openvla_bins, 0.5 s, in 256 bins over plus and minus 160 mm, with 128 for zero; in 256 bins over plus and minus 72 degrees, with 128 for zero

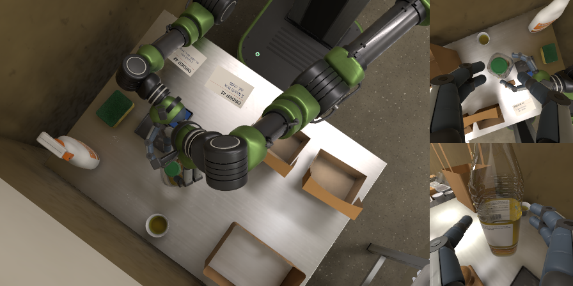R -103 34 1123, 15 98 11, -99 15 -2, 93, tips 0 -57 145, 12 53 147, -12 54 147. L -85 40 944, -32 31 90, -47 -87 14, 51, tips 0 35 145, 12 -34 147, -12 -32 146. Camera 1258, 0 -13 -99

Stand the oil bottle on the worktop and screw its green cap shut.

125 110 124 128 128 128 220 128 132 128 128 125 128 128 124 128 131 122 123 128 127 123 125 128 129 129 128 128 128 128 127 128
